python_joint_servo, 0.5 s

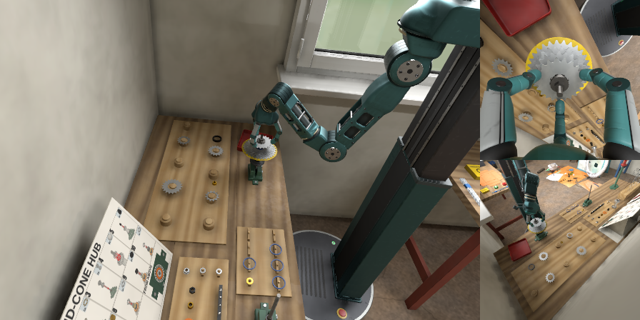R joints 7 12 120 -32 -104 -143, 430 -98 193, -2 1 -100, -50 87 2, 70, tips 0 -43 153, 39 22 153, -37 21 153. Torso joints 728. Base. Camera 468 869 914, 3 -75 -66, -99 -13 11
arm.servo_j([0.121, 0.204, 2.102, -0.554, -1.821, -2.492])
arm.gripper.move(0.070)
arm.move_thumb(0.000, -0.043, 0.153)
arm.move_index(0.039, 0.022, 0.153)
arm.move_middle(-0.037, 0.021, 0.153)
torso.move(0.728)
base.move(0.000, 0.000, 0.000)

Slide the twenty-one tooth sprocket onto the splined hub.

arm.servo_j([0.121, 0.180, 2.076, -0.548, -1.778, -2.463])
arm.gripper.move(0.055)
arm.move_thumb(0.000, -0.028, 0.149)
arm.move_index(0.019, 0.011, 0.147)
arm.move_middle(-0.018, 0.011, 0.147)
